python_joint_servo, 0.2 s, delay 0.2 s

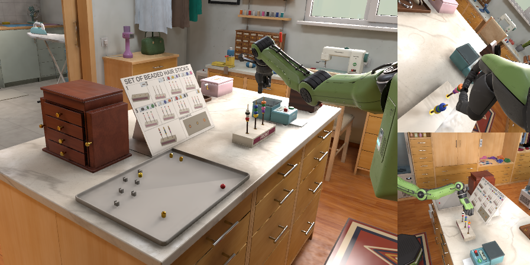R joints 57 55 46 -91 42, 456 -729 186, -8 2 -100, 3 -100 -2, 1, tips 18 34 106, 19 57 108, 6 45 65, -11 42 57. Torso joints 711. Base. Camera 279 697 551, 27 -89 -36, -95 -31 4
arm.servo_j([0.996, 0.965, 0.804, -1.581, 0.735])
arm.gripper.move(0.001)
arm.move_thumb(0.018, 0.034, 0.106)
arm.move_index(0.019, 0.057, 0.108)
arm.move_middle(0.006, 0.045, 0.065)
arm.move_ring(-0.011, 0.042, 0.057)
torso.move(0.711)
base.move(0.000, 0.000, 0.000)

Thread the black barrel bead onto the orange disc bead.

arm.servo_j([1.021, 1.011, 0.668, -1.448, 0.820])
arm.gripper.move(0.000)
arm.move_thumb(0.018, 0.037, 0.105)
arm.move_index(0.019, 0.053, 0.106)
arm.move_middle(0.006, 0.045, 0.064)
